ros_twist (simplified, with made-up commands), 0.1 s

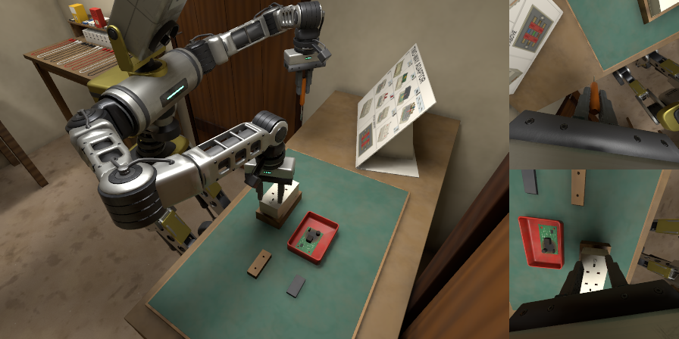R 428 -102 114, 0 0 -100, -98 -18 0, 40. L 399 240 236, 0 1 -100, -79 -62 0, 15. Base. Camera 618 -555 668, -33 65 -68, 91 41 -5

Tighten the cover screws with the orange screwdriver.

right_twist: {linear: {x: 0.047, y: -0.152, z: 0.051}, angular: {x: 0.00, y: -0.01, z: 1.24}}
right_gripper: {position: 0.040}
left_twist: {linear: {x: 0.005, y: -0.056, z: -0.002}, angular: {x: 0.00, y: 0.00, z: 0.09}}
left_gripper: {position: 0.000}
cmd_vel: {linear: {x: 0.000, y: 0.000}, angular: {z: 0.00}}
